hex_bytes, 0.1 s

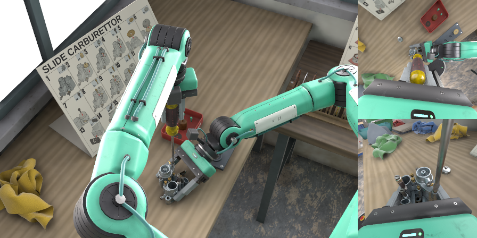R -33 1033 648, -73 47 -50, -56 0 83, 75. L -22 796 693, 1 100 -5, 98 0 18, 31. Base. Camera 1053, -1 76 65, 100 1 0

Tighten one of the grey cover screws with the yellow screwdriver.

8008008008008008006857F18017FE8067F67FDFFF800800800
